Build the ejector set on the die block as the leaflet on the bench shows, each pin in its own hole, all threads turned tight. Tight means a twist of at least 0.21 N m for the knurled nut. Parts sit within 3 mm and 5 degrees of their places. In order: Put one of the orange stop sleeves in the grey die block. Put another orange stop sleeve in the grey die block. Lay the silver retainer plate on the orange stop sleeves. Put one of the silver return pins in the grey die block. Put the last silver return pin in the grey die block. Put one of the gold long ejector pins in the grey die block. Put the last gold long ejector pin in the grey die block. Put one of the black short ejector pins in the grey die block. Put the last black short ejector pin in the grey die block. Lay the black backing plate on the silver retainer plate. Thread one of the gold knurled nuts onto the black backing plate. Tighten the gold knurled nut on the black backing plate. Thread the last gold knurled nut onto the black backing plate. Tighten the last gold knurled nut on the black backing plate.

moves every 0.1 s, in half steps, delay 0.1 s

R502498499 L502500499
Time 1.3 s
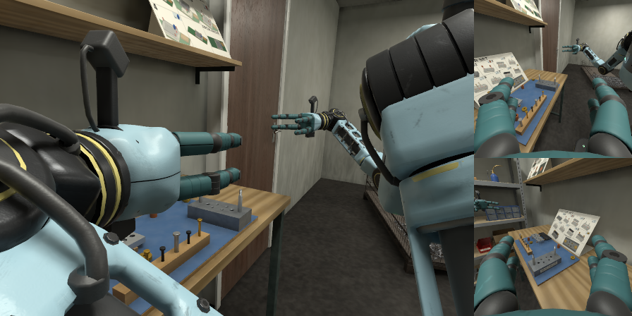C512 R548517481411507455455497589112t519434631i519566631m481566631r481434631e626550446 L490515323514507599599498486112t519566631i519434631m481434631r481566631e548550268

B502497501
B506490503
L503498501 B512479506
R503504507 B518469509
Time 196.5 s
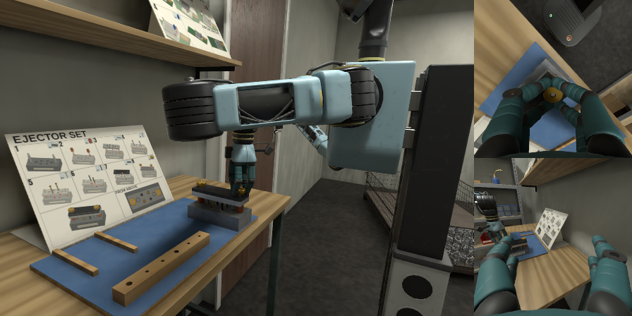C512 R532517547418507443443498582112t519434631i519566631m481566631r481434631e614551522 L511561435500600500519500402000t520505630i519490631m481493630r481507631e490504362

L501496498500560500500
hold
hold
hold
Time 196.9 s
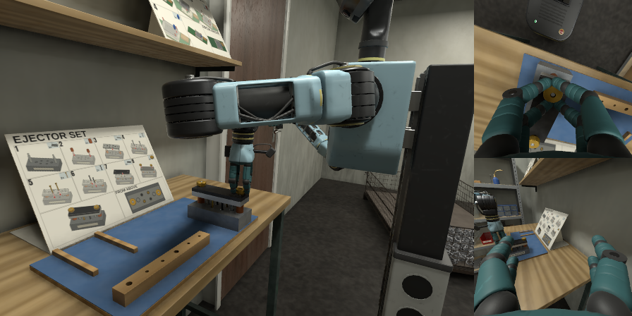C512 R532517547418507443443498582112t519434631i519566631m481566631r481434631e614551522 L511561435500600500484500401000t520505630i519490631m481493630r481507631e490504362

hold
L501498498500496500500i500512495
L501498498500486500500t499498499i500508496m500505497r500494496
L501498498500448500500t499506501i500499499m500496500r500503499
L501498498500406500500t499511501i500493500m500491501r500509500
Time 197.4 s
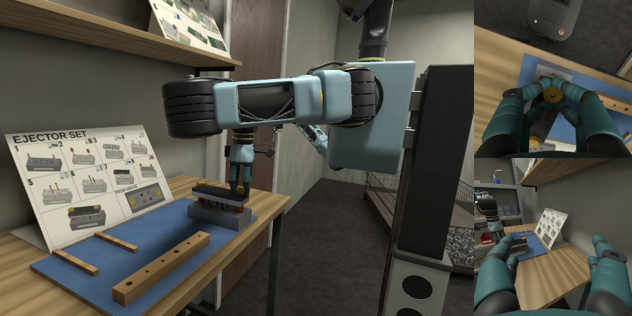C512 R532517547418507443443498582112t519434631i519566631m481566631r481434631e614551522 L511561435500600500488500401000t520506630i519490631m481493630r481508630e490504362

L503498497500372500500t499511501i500492501m500490501r500510501
L501498498500358500500t499509501i500492501m500492501r500509501
L501498498500352500500t499503501i500497501m500496501r500504501
L501500498500350500500i500499500m500499500r500501500
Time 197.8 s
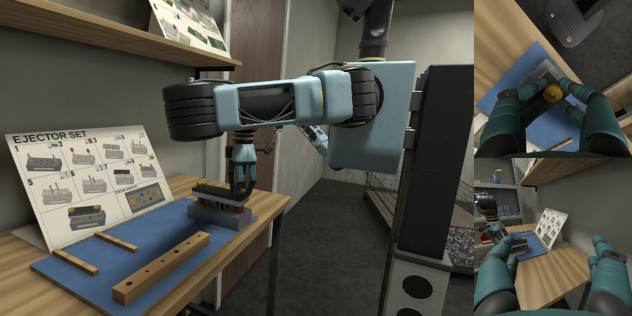C512 R533517547418507443443497582112t519434631i519566631m481566631r481434631e614551522 L512561435500600500543500410018t519517631i519483631m481483631r481516631e490505362

L501500498500350500500t500499500
L501500498500350500500i500501500m500501500r500499500
L501498498500350500500
L501498498500350500500
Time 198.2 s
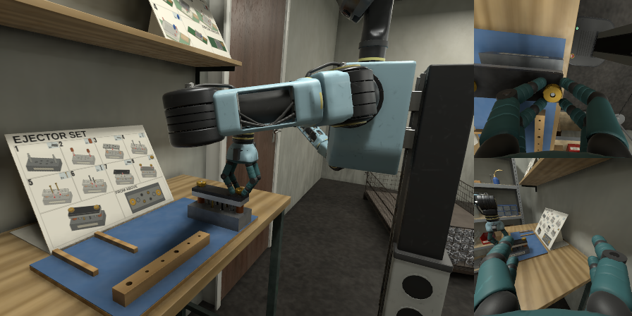C512 R532517547418507443443498582112t519434631i519566631m481566631r481434631e614551522 L512561435501600500596499471019t518517631i519482631m481483631r481518631e490507362

L501500498500350500500
L501500498500350502500e502506500
L501500498500350502500
L501500498500350500500
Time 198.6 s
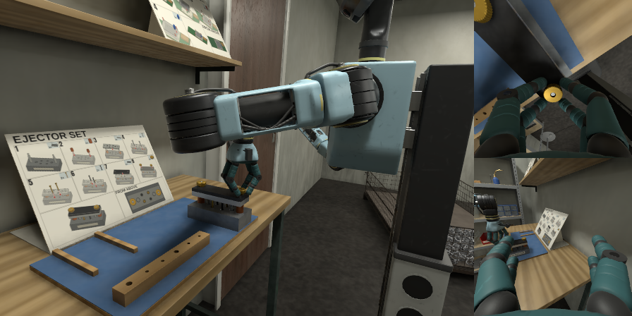C512 R532517547418507443443498582112t519434631i519566631m481566631r481434631e614550522 L511561435500600500580500559018t518517631i519483631m481483631r481517631e491509362

L501500498500350500500
L500498500500350500500
L502498500500350500500
L501498498500350500500
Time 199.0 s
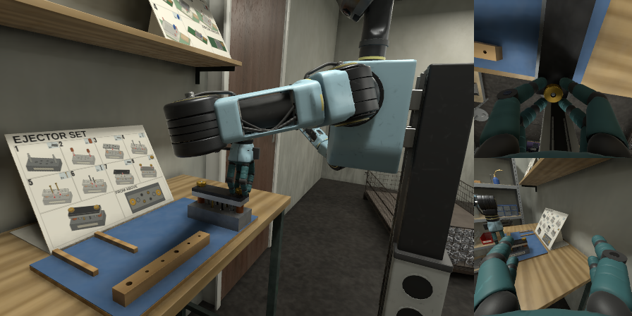C512 R532517547418507443443498582112t519434631i519566631m481566631r481434631e614550522 L511561435500600500511500599018t518517631i519483631m481483631r481517631e491511362

L501500498500350500500
L501500498500350500500
L501500498500350500500e502510501
L501500498500350500500
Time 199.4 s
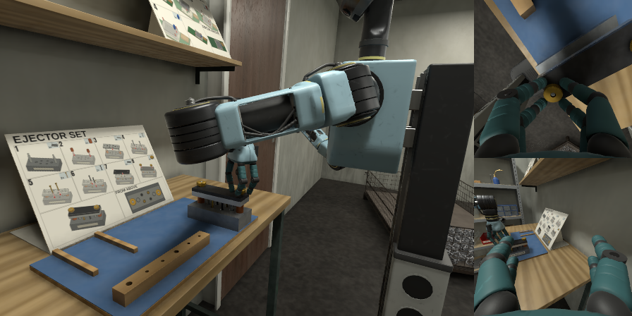C512 R532517547418507443443498582112t519434631i519566631m481566631r481434631e614550522 L511561435500600500434500575018t518517631i519483631m481483631r481517631e492514362

L501500498500350500500
L502498500500350500500
L502500500500350500500
L501500498500350500500t500494500i500505500m500505500r500495500
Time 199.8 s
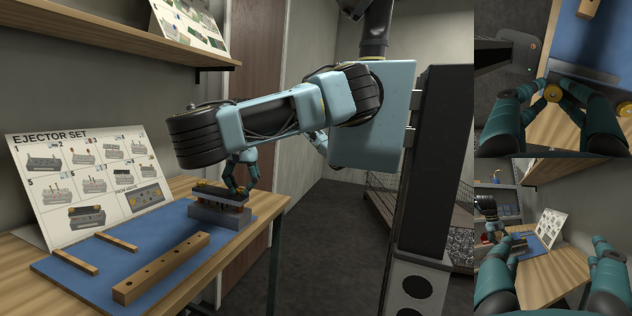C512 R532517547418507443443498582112t519434631i519566631m481566631r481434631e614550522 L512561435500600500400500502018t518517631i519483631m481483631r481517631e492516362

L501500498500350500500
L501500498500356500500t500494500i500506500m500506500r500495500
L501498498500396500500t500494500i500506500m500506500r500495500
L501498498500448500500t500494500i500506500m500506500r500495500
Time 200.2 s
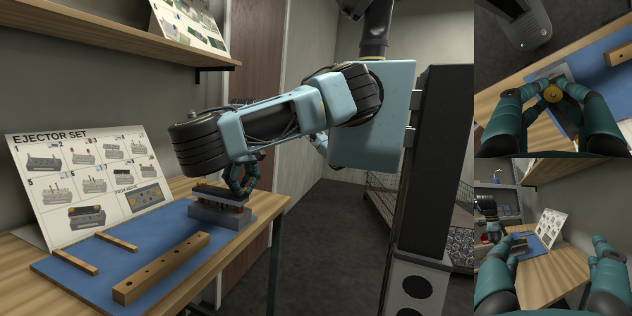C512 R532517547418507443443498582112t519434631i519566631m481566631r481434631e614550522 L512561435500600500424500435008t518512631i519488631m481487631r481513631e493518362

L501500498500522500500t500499500i500506500m500501500r500501500
L501500498500582500500t500497499i500503499m500503499r500498499e493482498
L501500498500624500500t500494497i500507497m500508496r500492497
L500500498500642500500t500491496i500511494m500512494r500486494
